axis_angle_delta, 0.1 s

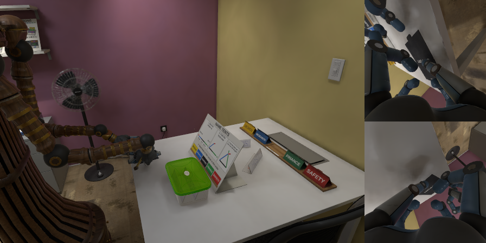R 622 -107 35, -2 59 -81, -3 81 59, 15, tips 0 0 179, 35 0 132, 0 34 132, -34 0 132. L 599 7 29, 69 -22 -69, -72 -29 -63, 15, tips 0 0 179, 35 0 132, 0 -35 132, -34 0 132. Base. Camera 469 -1244 814, 32 85 -42, 93 -37 -5

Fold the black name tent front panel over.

right position: -0.1 -0.1 -0.2; gripper: 1.5; index: 0.0 0.0 0.0; middle: 0.0 0.0 0.0; ring: 0.0 0.0 0.0
left position: 0.0 0.0 -0.2; gripper: 1.5; index: 0.0 0.0 0.0; middle: 0.0 0.0 0.0; ring: 0.0 0.0 0.1
base: 0.0 0.0 0.0
